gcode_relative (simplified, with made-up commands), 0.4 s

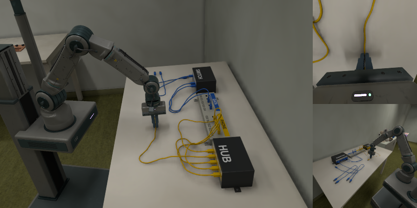R 563 32 18, 1 -1 -100, -97 -24 0, 2. Base. Camera 847 -991 816, -21 81 -54, 98 20 -8

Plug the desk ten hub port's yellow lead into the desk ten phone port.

G91 G1 X-8.4 Y-25.2 Z-3.2 A-0.1 B0.0 C1.4 S38.0
